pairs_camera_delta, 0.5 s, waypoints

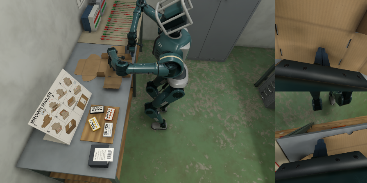R -47 -330 1528, 0 58 81, -5 81 -58, 0. L -204 -198 1481, -1 55 83, -9 83 -55, 0. Base. Camera 1965, 0 -58 -81

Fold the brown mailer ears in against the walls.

R: position x=-40 y=-14 z=-18 rotation rx=+0.0 ry=+2.6 rz=-2.2 grip=+1 | L: position x=+1 y=+8 z=+11 rotation rx=+0.1 ry=+0.1 rz=+0.0 grip=+5 | base forward=+0 left=+0 turn_left=+0.0
